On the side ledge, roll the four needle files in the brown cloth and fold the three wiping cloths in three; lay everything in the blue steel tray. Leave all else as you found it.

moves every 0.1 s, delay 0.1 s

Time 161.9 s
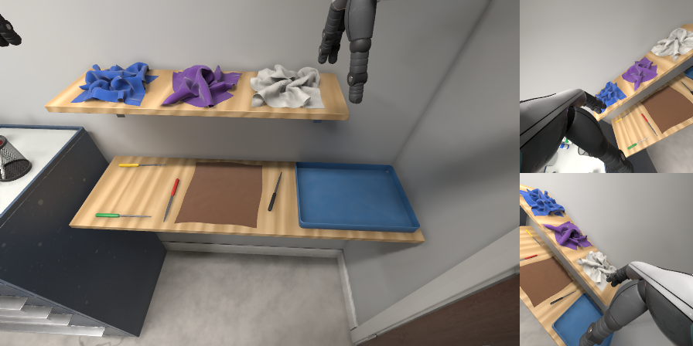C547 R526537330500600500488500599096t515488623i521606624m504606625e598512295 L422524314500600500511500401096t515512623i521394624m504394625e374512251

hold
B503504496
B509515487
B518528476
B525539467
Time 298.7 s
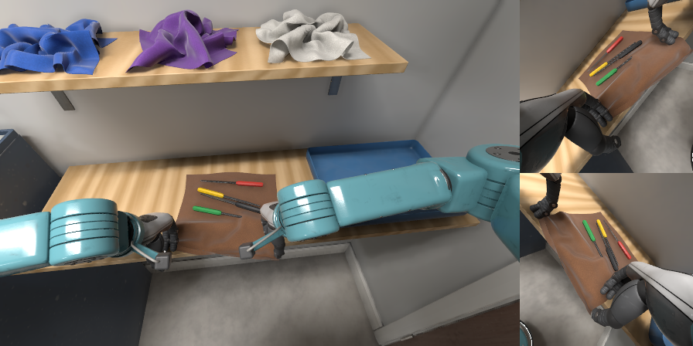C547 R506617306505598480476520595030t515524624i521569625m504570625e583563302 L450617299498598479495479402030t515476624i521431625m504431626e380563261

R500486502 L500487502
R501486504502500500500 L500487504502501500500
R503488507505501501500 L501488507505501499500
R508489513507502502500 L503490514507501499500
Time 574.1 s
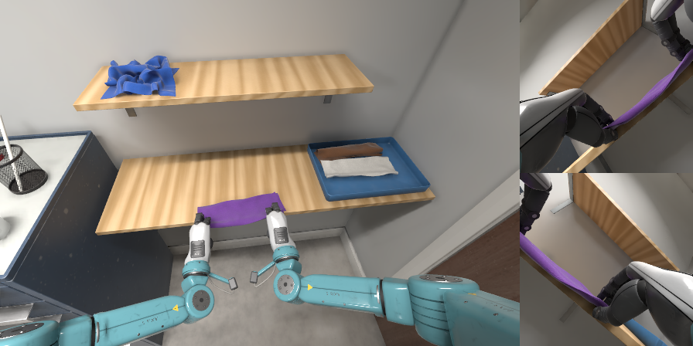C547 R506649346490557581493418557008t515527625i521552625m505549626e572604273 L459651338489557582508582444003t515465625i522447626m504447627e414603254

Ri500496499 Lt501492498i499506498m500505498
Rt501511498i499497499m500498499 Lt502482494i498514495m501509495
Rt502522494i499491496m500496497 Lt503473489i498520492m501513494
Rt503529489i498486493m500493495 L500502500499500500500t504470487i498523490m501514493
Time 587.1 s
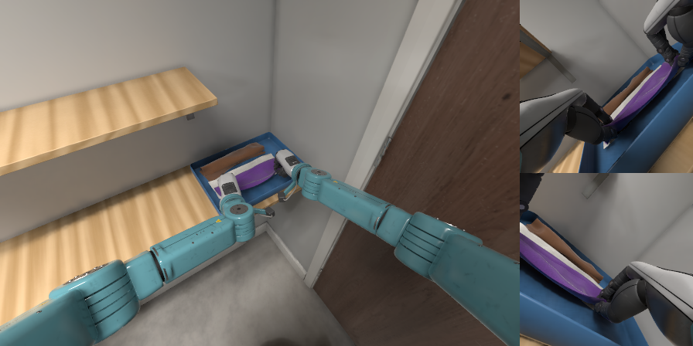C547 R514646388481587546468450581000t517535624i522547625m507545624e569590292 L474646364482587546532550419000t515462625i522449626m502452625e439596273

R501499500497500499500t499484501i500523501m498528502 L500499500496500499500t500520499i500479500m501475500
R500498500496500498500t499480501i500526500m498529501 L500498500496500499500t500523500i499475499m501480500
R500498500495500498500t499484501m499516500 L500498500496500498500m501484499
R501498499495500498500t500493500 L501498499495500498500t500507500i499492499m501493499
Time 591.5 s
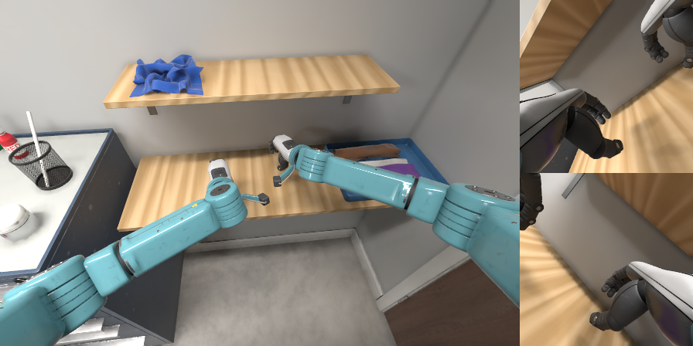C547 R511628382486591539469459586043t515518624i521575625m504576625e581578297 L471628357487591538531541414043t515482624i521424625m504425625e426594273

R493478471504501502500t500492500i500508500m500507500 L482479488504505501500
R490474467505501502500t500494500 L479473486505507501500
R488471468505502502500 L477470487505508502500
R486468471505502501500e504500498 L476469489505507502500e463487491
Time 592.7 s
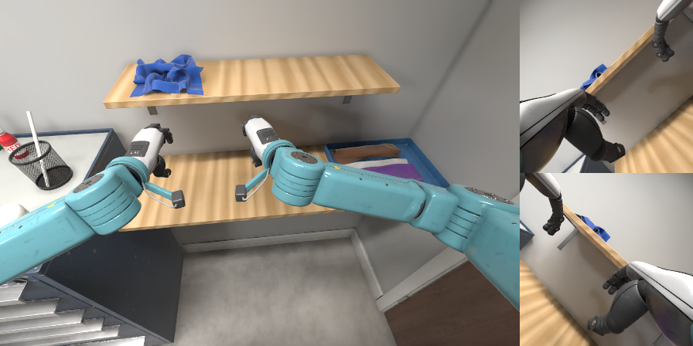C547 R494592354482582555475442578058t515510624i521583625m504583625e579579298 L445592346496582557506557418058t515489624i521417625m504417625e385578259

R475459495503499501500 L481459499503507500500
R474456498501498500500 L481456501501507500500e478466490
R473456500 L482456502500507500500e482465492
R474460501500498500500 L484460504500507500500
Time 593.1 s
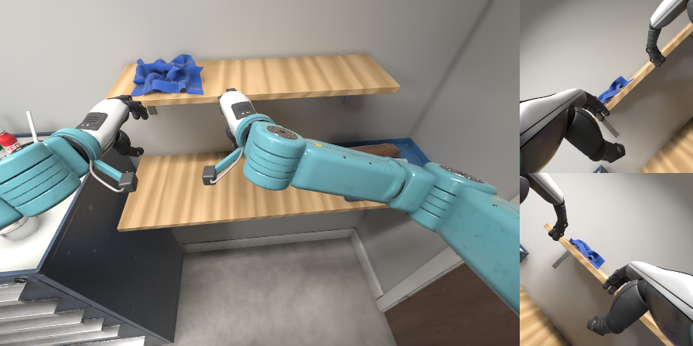C547 R482572351480579558475438575058t515510624i521583625m504583625e568572304 L436572345502579562497562421058t515489624i521417625m504417625e375565254

R477471503 L488471507500506499500
R480483507499499500500 L492482512499505499500
R481493516498499499500 L494494521498503500500
R482499525 L495500530498501501500
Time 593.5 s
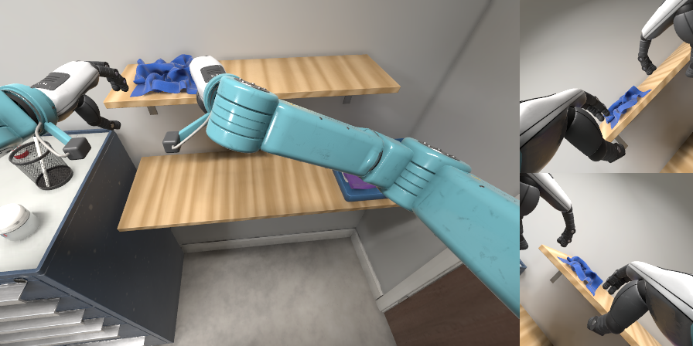C547 R472560352479579558473439574058t515510624i521583625m504583625e556565308 L431560347507579561491562422058t515489624i521417625m504417625e371556253

R484503531498500499500e486490502 L495503535498500501500
R487504532498500500500e488489502 L495504535498500500500
R492505525498500500500 L497505527498500500500
R496507517 L498508517
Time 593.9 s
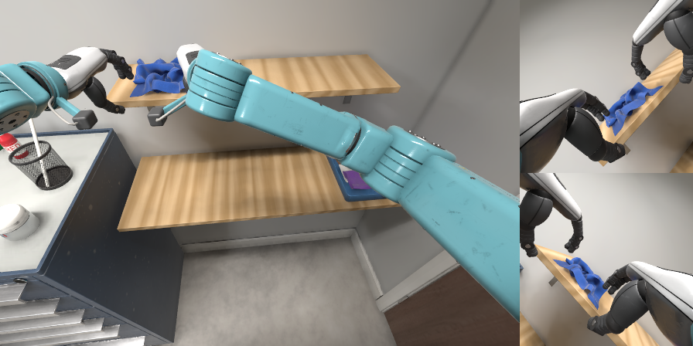C547 R465560364480582554472442577058t515510624i521583625m504583625e550561309 L428560362508581558489558420058t515489624i521417625m504417625e376557261

R498511510 L499511510
R498514506 L500513506
R499513504 L500512503
R500510502 L500510501
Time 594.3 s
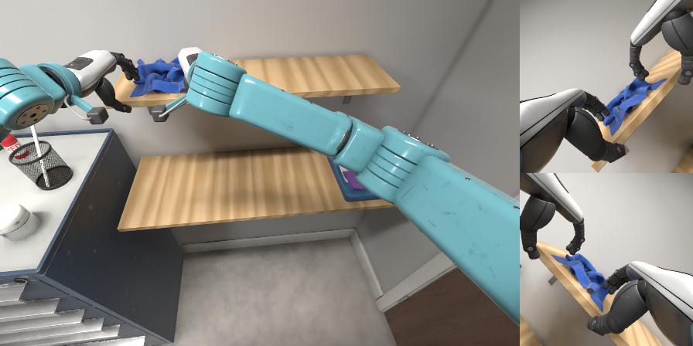C547 R463564369480582554472443577058t515510624i521583625m504583625e548561309 L428564367508582557489557419058t515489624i521417625m504417625e378558264

hold
R500502500
hold
hold
R500502500 L500502500
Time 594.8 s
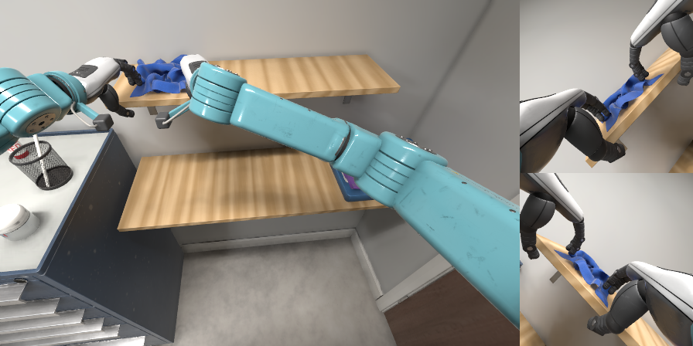C547 R463567370480582554472443577058t515510624i521583625m504583625e548563308 L428567367508582557489558419058t515489624i521417625m504417625e378560264

R501504500 L500504500
R501506499 L500507500
R501507499 L500508500
R501507500 L500507500
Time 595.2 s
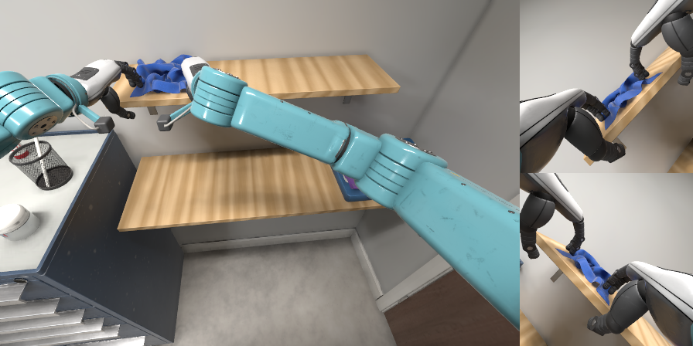C547 R463569370480582554472443577058t515510624i521583625m504583625e549564308 L428569367508582557489558419058t515489624i521417625m504417625e378560263

R501505500 L500505500
R501503500
hold
Ri500499500
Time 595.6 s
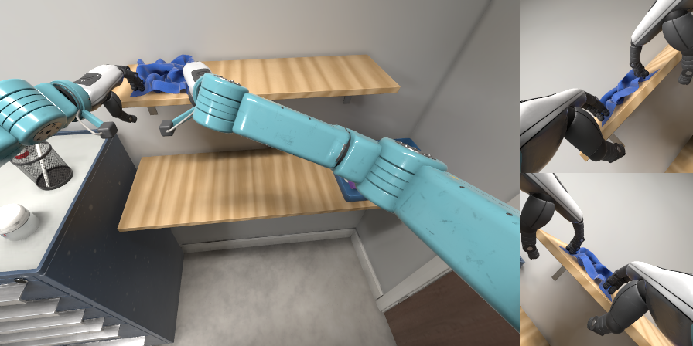C547 R464570370480582554472442577058t515510624i521584625m504584625e549565308 L428570367508582557489558419058t515489624i521416625m504416625e379562263

hold
L500501500i500500501m501501500
R502502499501500500500 L500502498501500500500
R505503498503500501500 L500502497503500499500i500501501m501502501
R507503497505500502500 L499503495506500499500
R509503495507500503500i500498500m500498500 L498504493507500499500
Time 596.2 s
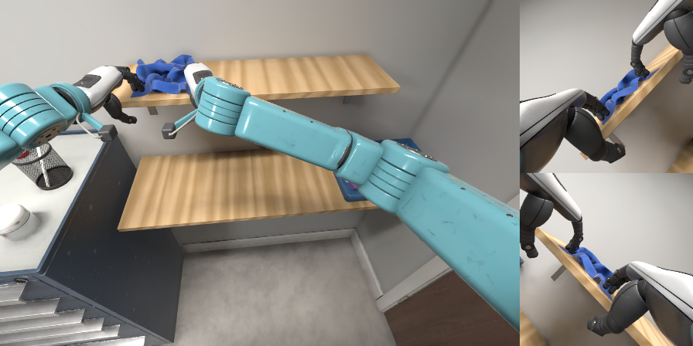C547 R465571369479580556472440575059t515510624i521584625m504584625e551566307 L428571367508580559489560420059t515489624i521415626m505415625e378563262

R509504495508500503500 L498504492508500499500
R509503495508500503500 L499504493508500499500m499503499e497509488
R509503495507500503500i500498500 L499504493508500499500i500502499
R510504494507500502500e514508496 L498504493508500499500
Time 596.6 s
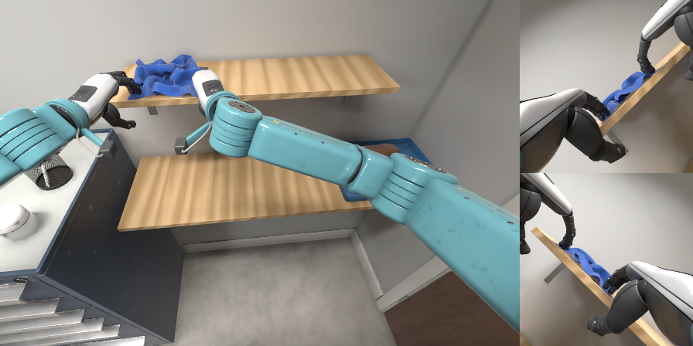C547 R468571368476573564475431568058t515510624i521584625m504584625e556571306 L427571364509573568490568428059t515490624i521416626m505416626e377567257

R510504494507500502500 L498504492508500499500
R509504495507500503500 L498504492507500499500m500502500
R509504495507500503500 L498504492507500498500
R509503495507500502500 L498504493507500498500
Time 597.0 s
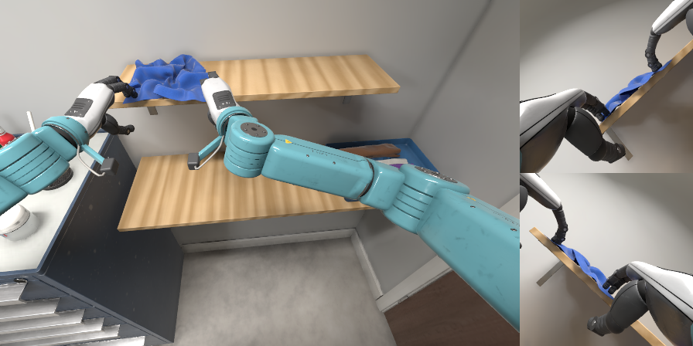C547 R472572366474566571477425562058t515510624i521583625m504583625e562575303 L427572361510566575491576435058t515490624i521417625m504417625e377572251

R507503496505500502500 L499503494506500499500
R505502498504500501500 L499503496504500500500
R502502499502500501500 L499502498
hold
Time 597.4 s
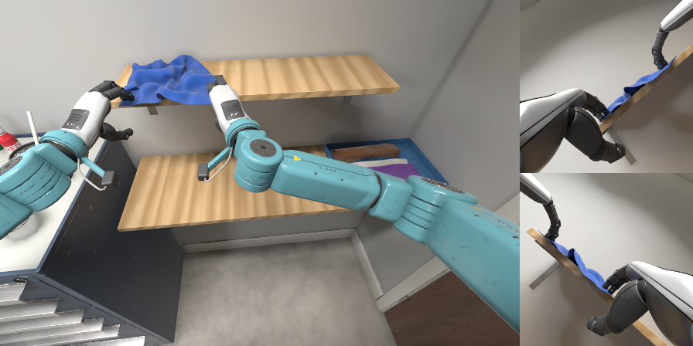C547 R475573364472558577480418554058t515510624i521583625m504583625e565579301 L426573359511558581492582443058t515490624i521417625m504416625e378577247

R500501500 Li500501500m501503499
Li500501501
hold
R499500500500503500500 L501500500500497500500m500503500
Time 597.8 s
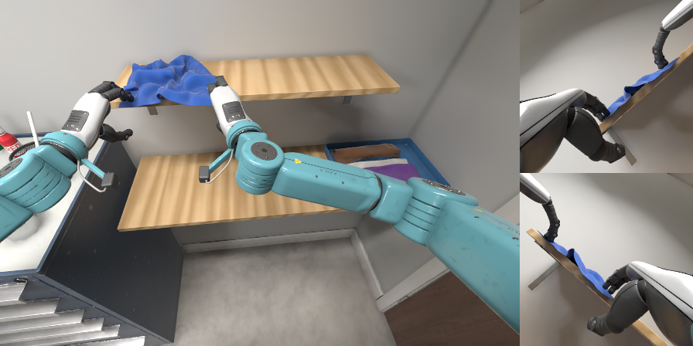C547 R475573364471557577480418554058t515510624i521583625m504584625e566579301 L426573358511557581492582443058t515490624i521417625m504416625e378577246

R498499500500505500500 L502500500500495500500
R497498500500508500500 L503499501500492499500
R498497500500509500500m501498500 L503498501500491500500i501500500
R498498500500508500500m501500500e484499502 L503497500500492500500
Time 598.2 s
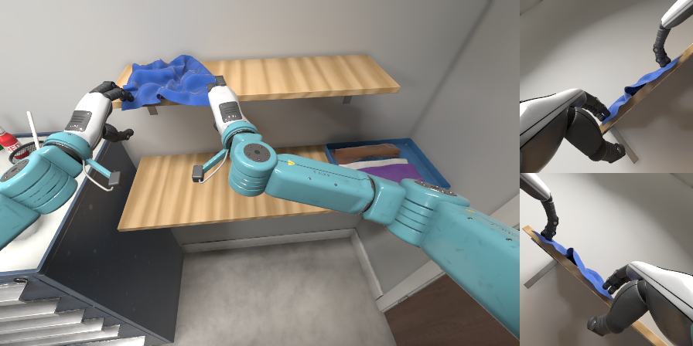C547 R475573364477557579484418555057t515510624i521582625m504583625e562580301 L426573358506557582496582443057t515490624i521418626m505418625e380580247

R498498500500506500500i500501500m500501500 L502497500500494500500i500499499m499500500
Lm500498500
hold
hold
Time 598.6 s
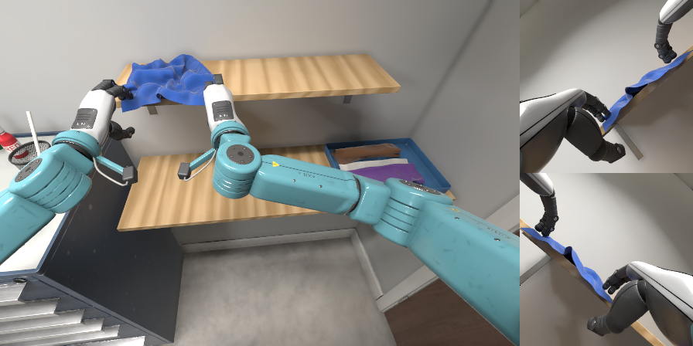C547 R475572364484557580489418556058t515510624i521583625m504583625e557579301 L427572358499557582501582443057t515490624i521417625m504419625e383582250

hold
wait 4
R500499501500501500500t500505500i500495500m500495500 L500499501500499500500t500494500i500506500m500505500
R500498502 L500498502
R500497502t500505500i500495500m500495500 L500498502
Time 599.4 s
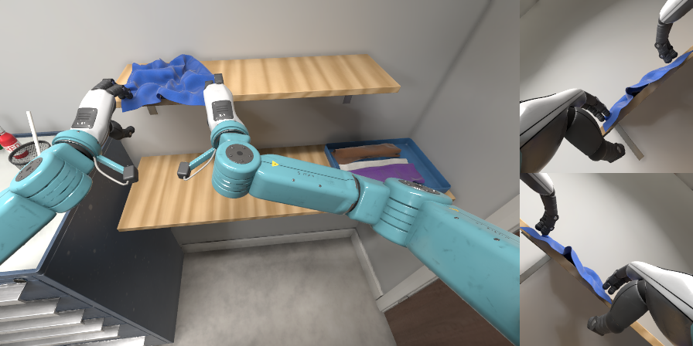C547 R475571364484557581489418556054t515512624i521581625m504581625e557579301 L427571359498557582502582443053t515487624i521420625m504419625e383582250

R500497502t500504500i500495500m500495500 L500498502t500496500i500505500m500505500
R499497502t500504500i500495500m500495500 L501497502t500496500i500504500m500505500
R499497502500501500500t500504500i500495500m500495500 L501497502500499500500i500504500
R499497501t500504500i500495500m500495500 L500497502t500496500i500504500m500504500
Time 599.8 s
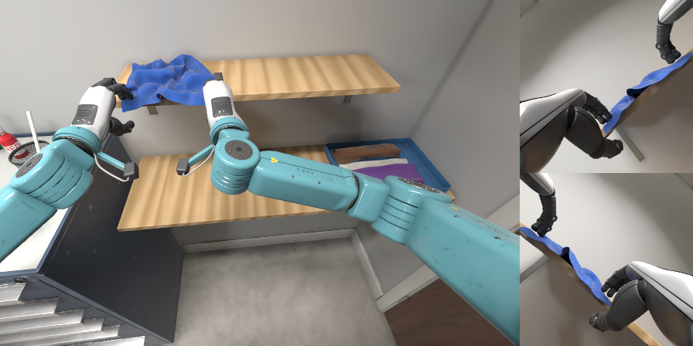C547 R474570365484557581490418556043t515517624i521575625m504575625e556579301 L427570359498557582502582443042t515482624i521426625m504425625e383582251

R500497501t500504500i500495500m500495500 L500497502t500496500i500504500m500504500
R500497502t500504500i500495500m500495500 L500497501i500504500m500504500
R500497502500501500500t500504500i500495500m500495500 L500498501500499500500t500496500i500504500m500504500e499496502
R499497502t500504500i500495500m500495500 L500498502t500496500i500504500m500504500
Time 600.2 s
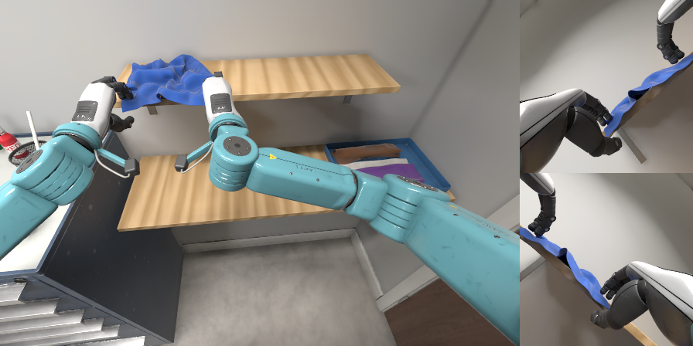C547 R474569366485557581490418556032t515521624i521569625m504569625e556578302 L427569360497557582502582443033t515478624i521430625m505430625e384582252

Rt500505500i500495500m500495500 L499497502t500496500i500504500m500504500
R500498501t500505500i500495500m500495500 L500497502t500496500i500504500m500504500
R500497502t500505500i500495500m500495500 L500497502t500496500i500504500m500504500
R500497502500501500500t500505500i500495500m500495500 L501497502500499500500t500496500i500504500m500504500
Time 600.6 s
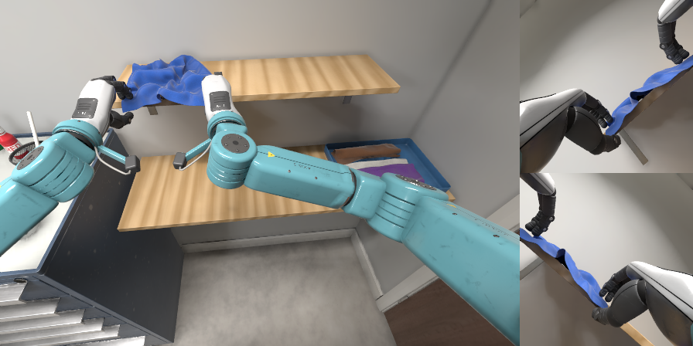C547 R474568366486557581491418556021t516527625i521563626m504563625e555578302 L427568361497557582503582443024t516474624i521435625m505435625e383581253

R499497502t499505500i500495500m500495500 Lt499496500i500504500m500504500
R499497502t499505500i500494500m500495500 L500497501t499496500i500504500m500504500
R500497501t500505500i500494500m500495500 L500497502t500496500i500504500m500504500
Rt500505500i500494500m500495500 Lt500496500i500504500m500504500
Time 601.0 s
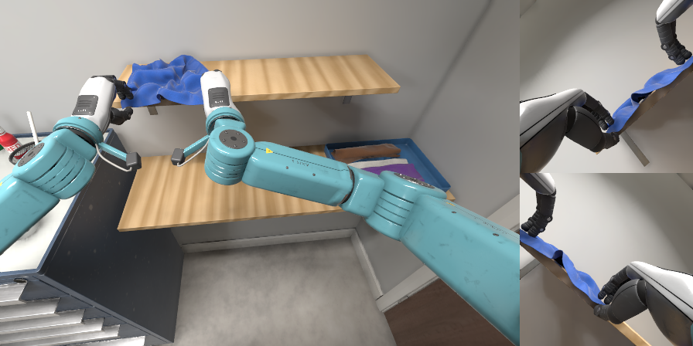C547 R474567367487557581491418556009t515532625i521556626m504557625e554577302 L427567362496557582503582443015t515469624i521440625m505440625e384581254

Rt500505500i500494500m500495500 Lt500496500i500504500m499505500
R500500501t500505500i500494499m500495500 Lt500496500i500504500m499505500
Rt500506500i500493499m500495500 Lt500495500i500504500m500505500
Rt500507500i500496499m500495500 L500500500t500495500i500505500m500505500
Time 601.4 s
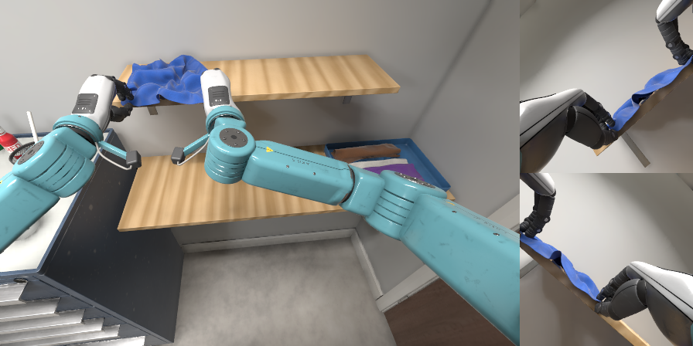C547 R474566367487557581491418556001t515536625i521553626m504552626e554577303 L427567362496557582503582443006t515465624i521444625m504444625e384581255

Rt500509499 Lt500495500i500505500m500505500
Rt500510499i499498499 Lt500495500i500505500m500505500
Rt500508498i499494498m500497498 Lt500494500i500506499m500506500
Rt501514495i498489496m500494497 Lt500492499i500506498
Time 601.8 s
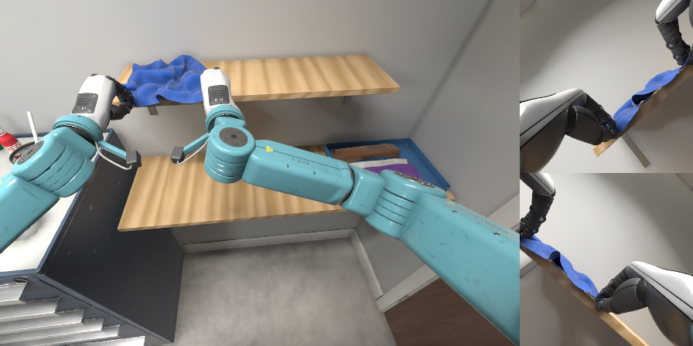C547 R474566367486557581491418556000t515539626i522552626m504550627e554577303 L427566362496557582503582443000t515462625i521448626m504449626e384581255

Rt502524491i498483493m501491495 Lt500494499i499504499m500503499
Rt503526490i498482492m501490495 Lt501487496i499509497m501506497
Lt502480492i498513495m501508495
Lt503475490i498517493m501510495
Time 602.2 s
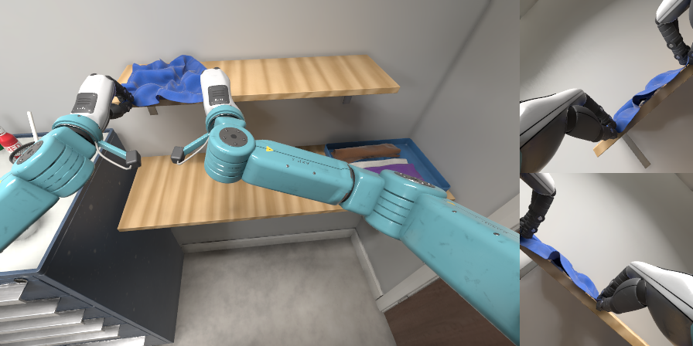C547 R474566367486557581491418556000t514541626i520551626m505549626e554577303 L427566362496557582503582443000t515461626i522449626m504450627e384580255

hold
hold
hold
hold
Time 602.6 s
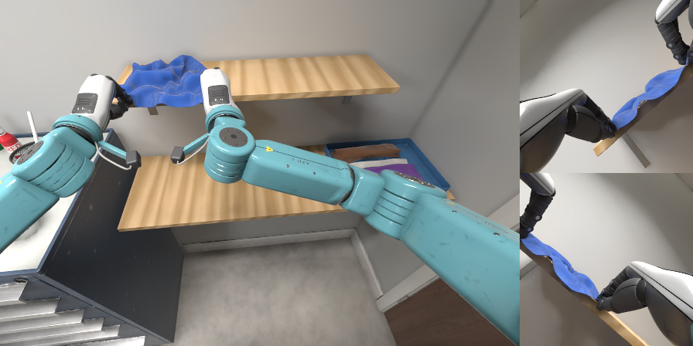C547 R474566367486557581491418556000t514542625i520552626m505549626e554577303 L427566362496557582503582443000t511458624i519453624m503452626e384581255

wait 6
L499500501t506479492m502507496
L499499500t505491496i501503499m501499499
L499499498t504513500i501483502m500481501
L499498497t503525500i502469501m499474500
R500503500 L499498496t503526501i501471500m501473499
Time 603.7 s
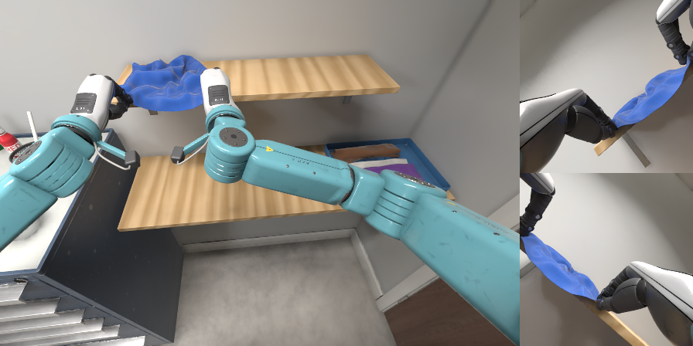C547 R474566367486557581491418556000t514542625i520552626m505549626e554577303 L427566361496557582503582443000t513459624i520451625m503448626e384580255

L499498495t501521500i501479499m501485499
L500498494t500510499m501491499
L501499493500501500500
L501499492t500501500
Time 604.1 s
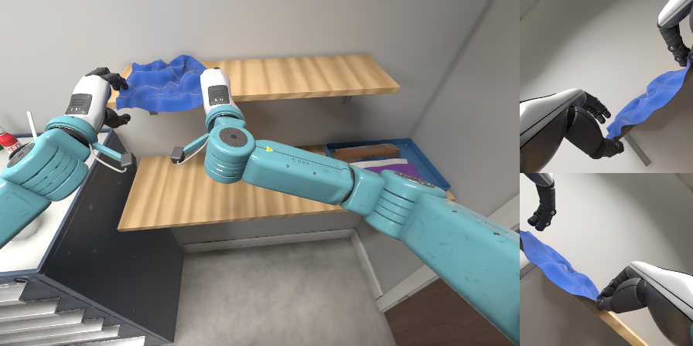C547 R474566367486557581491418556000t514542625i520552626m505549626e554577303 L427565359496557582503582443049t515485625i521421625m504422625e383580253

L501499491500501500500
L501500490500502500500
L501500489
L501500491
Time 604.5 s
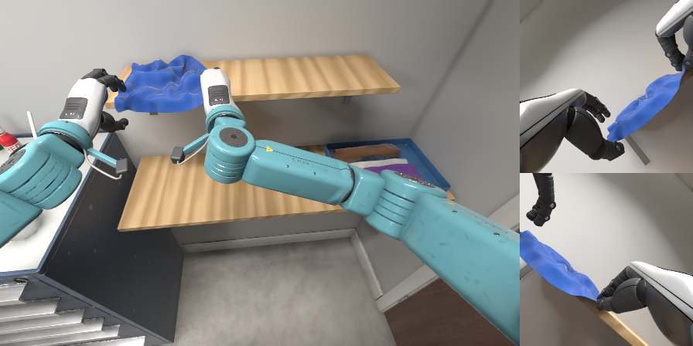C547 R474566367486557581491418556000t514542625i520552626m505549627e554577303 L427565355497557582502582443052t515487624i521420625m504420625e381579250

L501500494
L501500497
hold
hold
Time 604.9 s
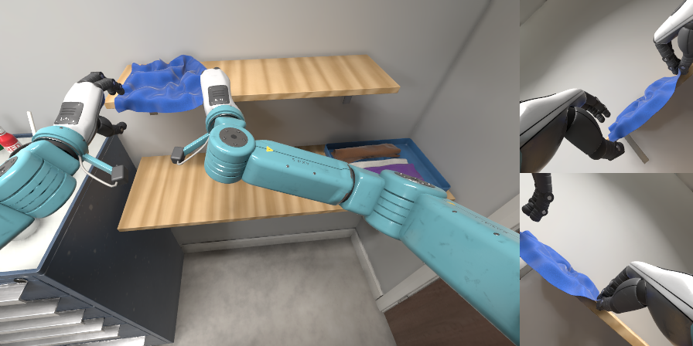C547 R474566367486557581491418556000t514542625i520552626m505549627e554577303 L428565352498557582502582443052t515486625i521420625m504420625e380579248

hold
L500500501500501500500
L500501501
L498503503502499500500
L497506505504497500500
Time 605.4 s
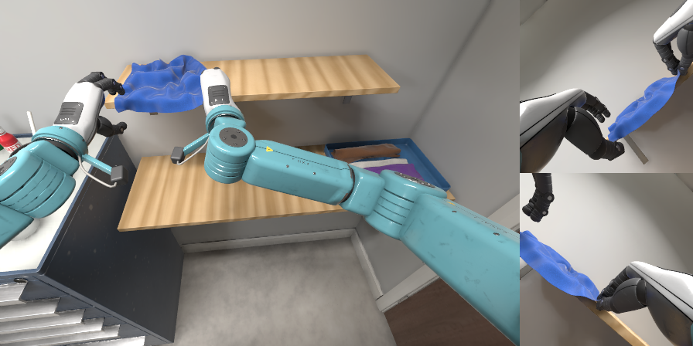C547 R474566367486557581491418556000t514542625i520552626m505549627e554577303 L428565352498557582501582443052t515486625i521420625m504420625e379579248

L496508508506496501500
L495509511508495501500
L496507512509495500500e515517502
L498505513508496500500e514514504
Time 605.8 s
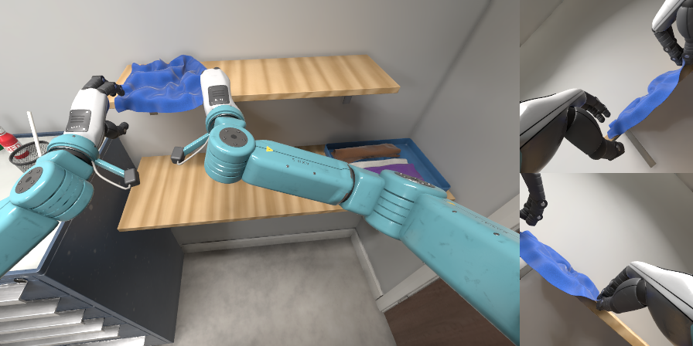C547 R474566367486557581491418556000t514542625i520552626m505549627e554577303 L426568356494550586503586450052t515486625i521420625m504420625e384585248

L499503514507498501500e513512505
L499501514506499501500
L498500512505500501500
L499498509504500500500
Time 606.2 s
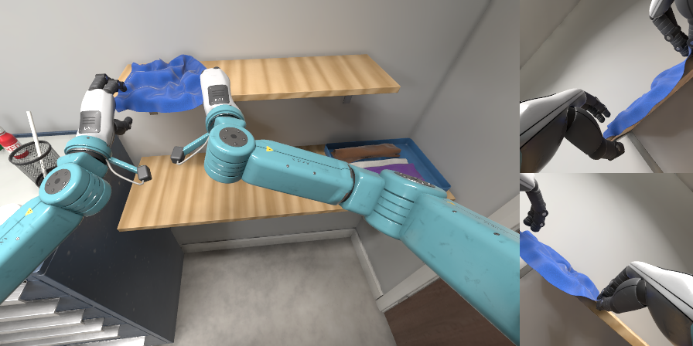C547 R474566367486557581491418556000t514542625i520552626m505549627e554577303 L425568362490540591504592460052t515486625i521420625m504420625e389590250

L499496505502500500500
L500494503
L499494502
L500494501
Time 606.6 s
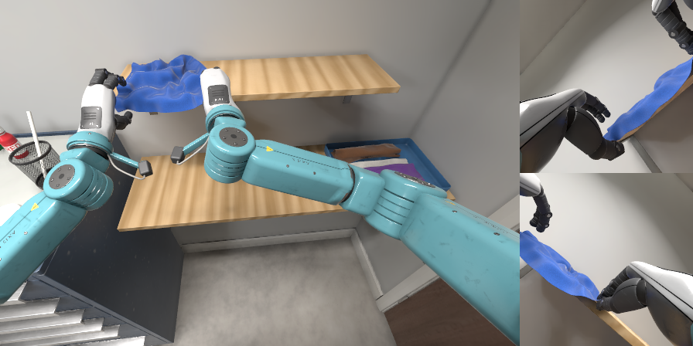C547 R474566367486557581491418556000t514542625i520552626m505549627e554577303 L425566364490538592504593463052t515486625i521420625m504420625e391590251

L500493500
L500493500
L500493500
L500494500
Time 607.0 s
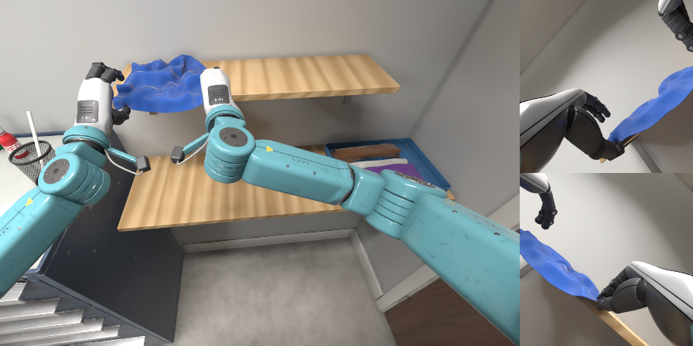C547 R474566367486557581491418556000t514542625i520552626m505549627e554577303 L425564364490538592504593463052t515486625i521420625m504420625e390589253

L500495500
L500497500
hold
hold
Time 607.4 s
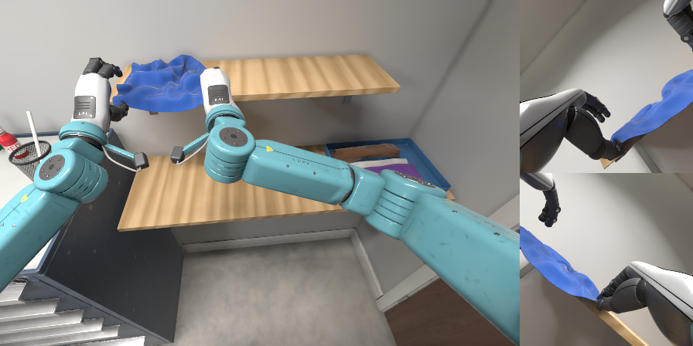C547 R474566367486557581491418556000t514542625i520552626m505549627e554577303 L425562364490538592504593463052t515486625i521420625m504420625e390588253

L500504499
L500508498498500500500
L500511498497500500500
L500513497497500499500
L500513497497500499500
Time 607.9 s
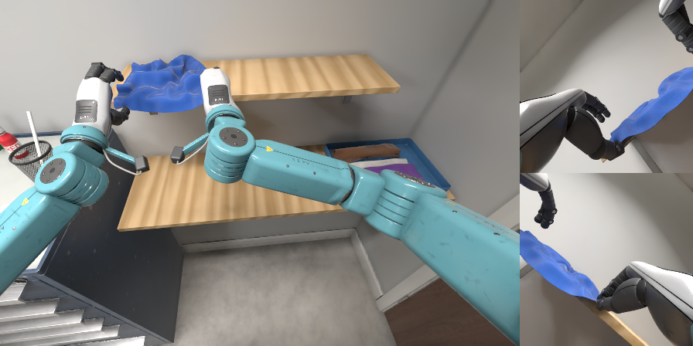C547 R474566367486557581491418556000t514542625i520552626m505549627e554577303 L425564363490540591504592461052t515486625i521420625m504420625e390589252

L500512498496500500500
L500511499497500500500
L500510499498500500500
L500509499498500500500
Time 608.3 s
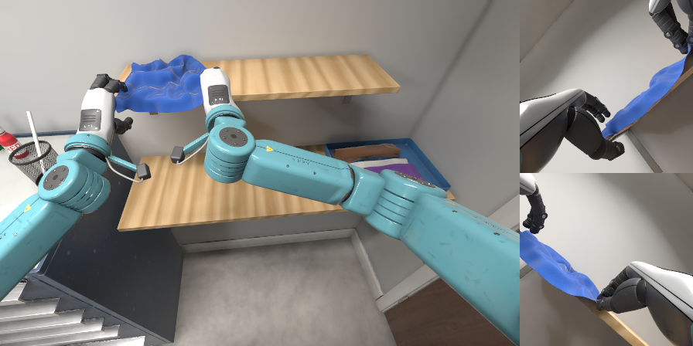C547 R474566367486557581491418556000t514542625i520552626m505549627e554577303 L425570362490544589505590457052t515486625i521420625m504420625e389590250

L500508500498500500500e497498499
L500506500498500500500
L500503499
L501502497499500499500
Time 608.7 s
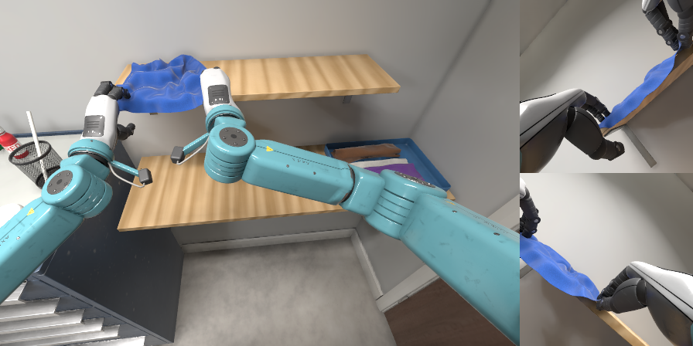C547 R474566367486557581491418556000t514542625i520552626m505549627e554577303 L425573362490546588505589454052t515486625i521420625m504420625e389589250

L501501496
L500501496
L500501497
hold
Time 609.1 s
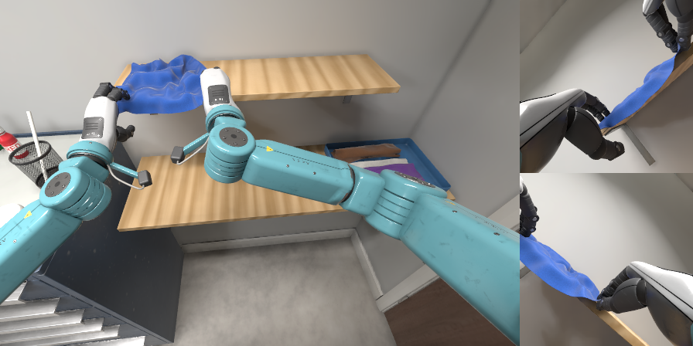C547 R474566367486557581491418556000t514542625i520552626m505549627e554577303 L425573360491547588505588454053t515486625i521419625m504418625e388589249

Lm501503501
Li500502501
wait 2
Li500502500m500504499
hold
L500501501
L500499501i500502499m499504499
L500498501
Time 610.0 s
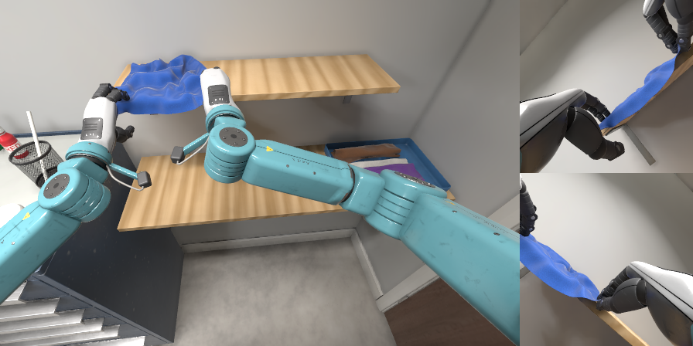C547 R474566367486557581491418556000t514542625i520552626m505549627e554577303 L425573360491546588505589454052t515486625i521420626m505419626e388589249

L500497502
L499497504i500499500m500502499
L499498507m500499500
L499500509m500498500
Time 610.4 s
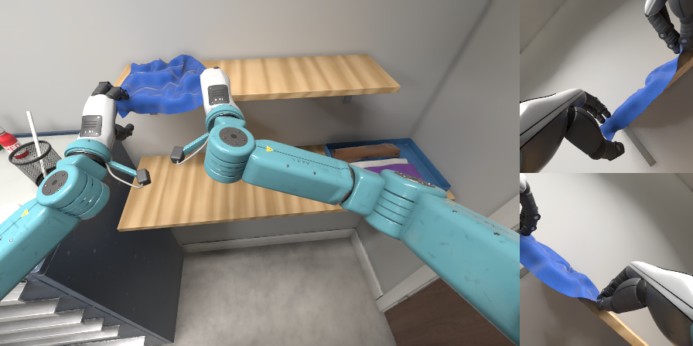C547 R474566367486557581491418556000t514542625i520552626m505549627e554576303 L425572360491547588505588453050t515486625i521421625m504423625e388589249

L500502507i500499500m500497501
L500504504
L499504502
L499504500
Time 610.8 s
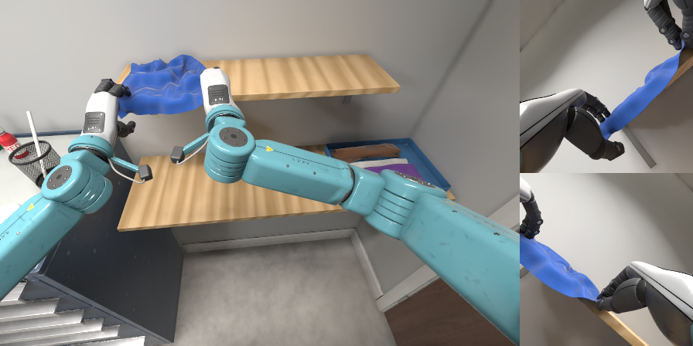C547 R474566367486557581491418556000t514542625i520552626m505549627e554576303 L425572363491547588505588454051t515486625i521420625m504420625e389589251

L500502498
L501501496
L500501494
L500501493m501502499
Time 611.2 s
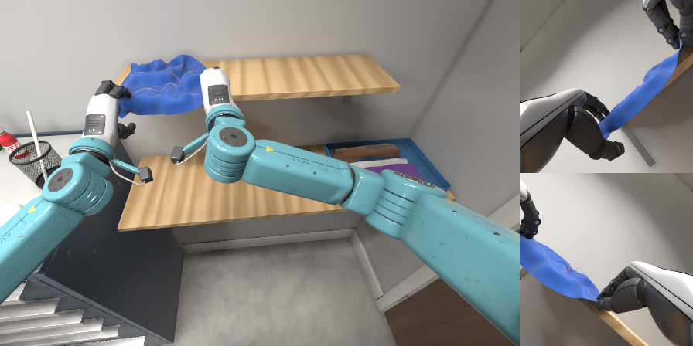C547 R474566367486557581491418556000t514542625i520552626m505549627e554577303 L425573362491547588505588454053t515486625i521419625m504418626e389590250

L501501494i500502500m501503499
L501501496
hold
L500501500
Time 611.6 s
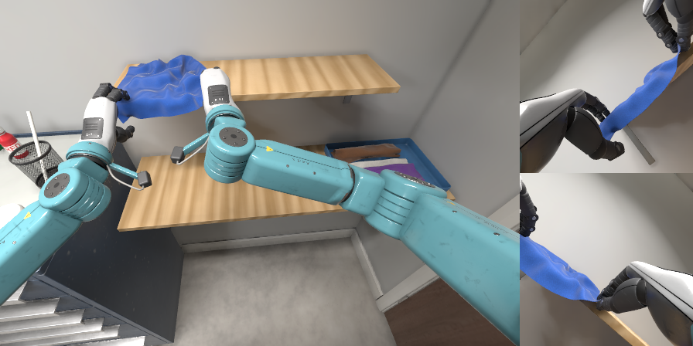C547 R474566367486557581491418556000t514542625i520552626m505549627e554577303 L425573360491547588505588454053t515486625i521419625m505419625e389590248

Lm500503500
hold
Li500503501m499503500
hold
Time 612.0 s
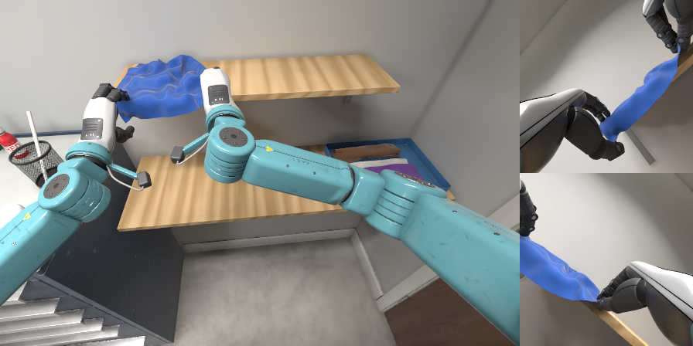C547 R474566367486557581491418556000t514542625i520552626m505549627e554577303 L425573360490547588505588454053t515486625i521419625m505419625e389590248

hold
Li499503500
Li499503499
hold
